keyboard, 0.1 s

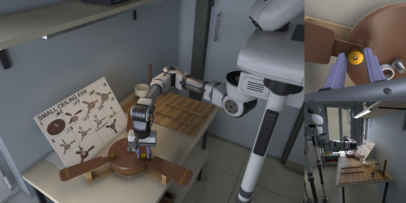R -54 732 699, 0 100 1, -100 0 8, 30. Base. Camera 1624, -1 55 84, 100 2 0

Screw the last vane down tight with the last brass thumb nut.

> q13
